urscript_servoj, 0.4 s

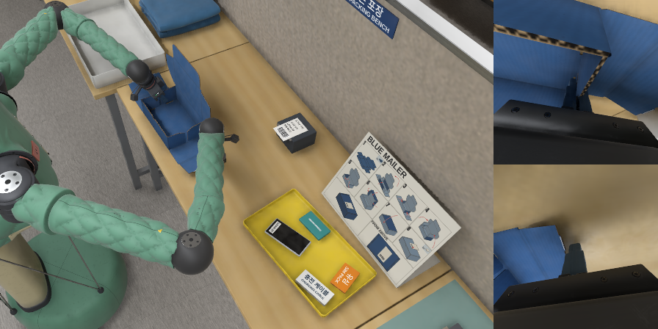R joints 91 52 -99 114 -92 80 -121, 704 -222 29, 0 3 -100, 6 -100 -3, 0. L joints 79 55 -88 128 -123 83 -102, 678 198 29, 40 2 -92, -4 100 0, 2. Torso joints 541. Base. Camera 285 -1200 1421, 30 53 -79, 87 -49 1
servoj([1.5953, 0.9085, -1.7355, 1.9890, -1.6087, 1.4046, -2.1183]) # right
rq_move(255) # right
servoj([1.3791, 0.9516, -1.5391, 2.2291, -2.1450, 1.4416, -1.7853]) # left
rq_move(250) # left
set_torso([0.541])
set_base([0.000, 0.000, 0.0000])

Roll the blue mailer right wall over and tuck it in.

servoj([1.5674, 0.9659, -1.6748, 2.0174, -1.5254, 1.2248, -2.1557]) # right
rq_move(172) # right
servoj([1.3749, 0.9517, -1.5433, 2.2313, -2.1566, 1.4378, -1.7846]) # left
rq_move(255) # left
set_torso([0.535])
set_base([0.000, 0.000, -0.0008])
